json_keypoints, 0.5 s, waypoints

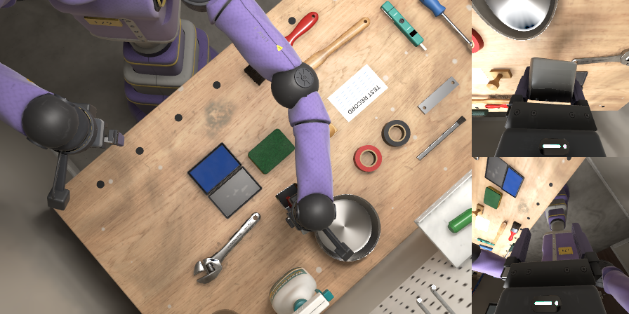R 327 19 1239, 0 0 -100, 0 -100 0, 68. L 428 390 1012, 4 3 -100, 61 -79 0, 54. Camera 399 246 1981, -8 0 -100, -7 100 0
{"right": {"points": [327.5, 19.0, 1359.2, 327.4, 62.9, 1239.2, 327.3, -25.1, 1239.3]}, "left": {"points": [423.4, 386.8, 1131.6, 450.8, 360.9, 1011.9, 406.0, 419.5, 1011.7]}}

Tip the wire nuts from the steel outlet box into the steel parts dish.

{"right": {"points": [327.1, 18.4, 1359.2, 327.2, 62.4, 1239.2, 327.2, -25.6, 1239.2]}, "left": {"points": [406.3, 456.3, 1123.2, 466.1, 462.1, 1014.6, 427.4, 512.8, 1014.7]}}
